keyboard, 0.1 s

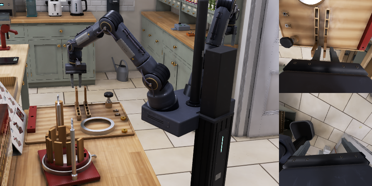R 578 538 2309, 0 100 0, 73 0 68, 110. L -328 687 1893, 0 100 0, -97 0 -23, 28. Base. Camera 1704, 1 36 93, 100 -3 0

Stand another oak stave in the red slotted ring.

L> d1 f12
